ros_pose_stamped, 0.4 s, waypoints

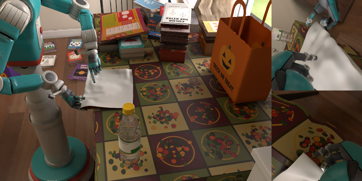R 237 -257 792, 91 -42 0, 0 0 -100, 31, tips 10 3 82, 10 59 83, 4 29 49, -6 27 44, -14 25 39. L 289 -123 824, 16 -3 -99, 7 100 -2, 45, tips 9 9 81, 14 -69 82, 4 -23 48, -6 -23 42, -13 -23 39. Camera 326 -1000 1432, 12 77 -63, 99 -16 -1
right_pose: {position: {x: 0.2369, y: -0.2572, z: 0.7921}, orientation: {x: -0.380, y: 0.596, z: -0.596, w: 0.382}}
right_gripper: {position: 0.0310}
right_thumb: {thumb_x: 0.0100, thumb_y: 0.0029, thumb_z: 0.0823}
right_index: {index_x: 0.0104, index_y: 0.0590, index_z: 0.0830}
right_middle: {middle_x: 0.0040, middle_y: 0.0286, middle_z: 0.0491}
right_ring: {ring_x: -0.0062, ring_y: 0.0270, ring_z: 0.0438}
right_little: {little_x: -0.0144, little_y: 0.0254, little_z: 0.0390}
left_pose: {position: {x: 0.2891, y: -0.1232, z: 0.8243}, orientation: {x: 0.033, y: 0.996, z: -0.015, w: 0.081}}
left_gripper: {position: 0.0453}
left_thumb: {thumb_x: 0.0088, thumb_y: 0.0090, thumb_z: 0.0808}
left_index: {index_x: 0.0142, index_y: -0.0695, index_z: 0.0821}
left_middle: {middle_x: 0.0037, middle_y: -0.0231, middle_z: 0.0477}
left_ring: {ring_x: -0.0062, ring_y: -0.0227, ring_z: 0.0416}
left_little: {little_x: -0.0132, little_y: -0.0228, little_z: 0.0387}

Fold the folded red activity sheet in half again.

right_pose: {position: {x: 0.2364, y: -0.2570, z: 0.7921}, orientation: {x: -0.381, y: 0.595, z: -0.595, w: 0.383}}
right_gripper: {position: 0.0220}
right_thumb: {thumb_x: 0.0101, thumb_y: 0.0092, thumb_z: 0.0823}
right_index: {index_x: 0.0104, index_y: 0.0517, index_z: 0.0829}
right_middle: {middle_x: 0.0039, middle_y: 0.0286, middle_z: 0.0492}
right_ring: {ring_x: -0.0062, ring_y: 0.0266, ring_z: 0.0432}
right_little: {little_x: -0.0143, little_y: 0.0254, little_z: 0.0391}
left_pose: {position: {x: 0.2890, y: -0.1232, z: 0.8242}, orientation: {x: 0.033, y: 0.996, z: -0.015, w: 0.081}}
left_gripper: {position: 0.0444}
left_thumb: {thumb_x: 0.0089, thumb_y: 0.0080, thumb_z: 0.0808}
left_index: {index_x: 0.0142, index_y: -0.0700, index_z: 0.0823}
left_middle: {middle_x: 0.0037, middle_y: -0.0227, middle_z: 0.0483}
left_ring: {ring_x: -0.0066, ring_y: -0.0222, ring_z: 0.0422}
left_little: {little_x: -0.0125, little_y: -0.0230, little_z: 0.0389}
